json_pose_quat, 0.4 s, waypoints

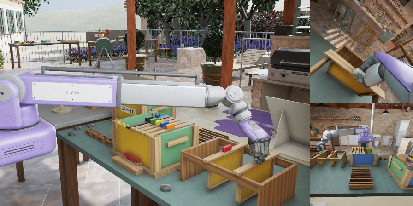R 676 -549 939, 0 0 -100, 1 -100 0, 8, tips 15 41 123, 22 64 123, 3 64 125, -12 65 119, -27 67 108. Base. Camera -246 -1086 1398, 62 74 -25, 76 -65 0
{"arm": {"position": [0.676, -0.549, 0.939], "rotation": [0.001, 1.000, 0.003, -0.001], "gripper": 0.008, "thumb": [0.015, 0.041, 0.123], "index": [0.022, 0.064, 0.123], "middle": [0.003, 0.064, 0.125], "ring": [-0.012, 0.065, 0.119], "little": [-0.027, 0.067, 0.108]}, "base": [0.000, 0.000, 0.000]}

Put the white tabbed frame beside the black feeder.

{"arm": {"position": [0.675, -0.541, 1.087], "gripper": 0.000, "thumb": [0.017, 0.060, 0.114], "index": [0.022, 0.057, 0.122], "middle": [0.003, 0.055, 0.121], "ring": [-0.013, 0.065, 0.119]}}
